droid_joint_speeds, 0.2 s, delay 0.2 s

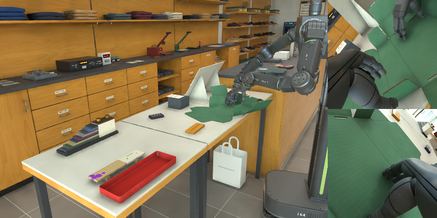R joints 53 30 -97 75 78 -20 -22, 485 -61 812, 2 3 -100, 44 90 4, 81, tips 13 -11 103, 18 89 104, 4 89 105, -10 90 102, -23 87 86. L joints 5 41 -32 113 36 -52 1, 429 160 897, 4 -3 -100, -80 60 -5, 44, tips 13 -11 104, 17 -67 105, 3 -68 105, -10 -68 102, -23 -70 92. Torso joints 861. Base. Camera 298 1811 1372, 34 -89 -31, -94 -35 -3

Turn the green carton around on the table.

[0.00, 0.00, 0.00, 0.00, 0.00, 0.00, 0.00, 0.00, 0.000, 0.000, 0.000, 0.000, 0.000, 0.000, 0.000, 0.000, 0.000, 0.000, 0.000, 0.000, 0.000, 0.000, 0.000, 0.00, 0.00, 0.00, -0.01, 0.01, 0.00, -0.01, 0.46, 0.000, 0.000, 0.000, 0.000, 0.000, 0.000, 0.000, 0.000, 0.000, 0.000, 0.000, 0.000, 0.000, 0.000, 0.000, 0.000, 0.000, 0.000, 0.00]
